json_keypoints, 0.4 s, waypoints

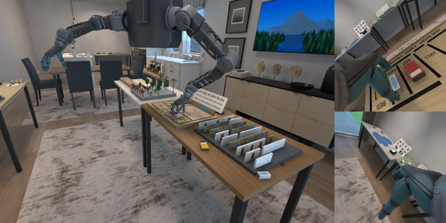R 391 -471 1207, 0 0 -100, 100 -1 0, 96, tips 15 -12 123, 21 106 124, 4 106 125, -13 107 122. L -113 150 876, 0 0 -100, -85 53 0, 77, tips 15 -1 125, 24 -93 126, 6 -93 126, -10 -40 66. Base. Camera 970 706 1366, -79 -48 -37, -52 85 2
{"right": {"points": [390.8, -471.6, 1326.8, 332.9, -471.1, 1206.8, 448.9, -471.9, 1206.9], "thumb": [15.0, -12.0, 123.1], "index": [21.1, 105.6, 124.2], "middle": [4.0, 106.3, 125.3], "ring": [-12.5, 106.7, 121.6]}, "left": {"points": [-112.8, 150.4, 996.3, -153.7, 175.8, 876.2, -71.5, 124.8, 876.3], "thumb": [14.8, -0.8, 124.5], "index": [23.5, -92.5, 125.5], "middle": [6.3, -92.6, 125.6], "ring": [-9.8, -40.2, 66.0]}, "base": [0.0, 0.0, 0.000]}

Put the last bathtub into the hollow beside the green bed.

{"right": {"points": [390.7, -471.6, 1326.8, 332.8, -471.1, 1206.8, 448.8, -471.9, 1206.9]}, "left": {"points": [-66.7, 170.2, 1060.2, -107.9, 193.8, 939.7, -23.8, 145.3, 940.6], "thumb": [14.9, -1.0, 124.5], "index": [23.5, -92.5, 125.6], "middle": [6.3, -93.0, 125.6], "ring": [-9.8, -40.2, 66.1]}, "base": [0.0, -0.1, 0.000]}
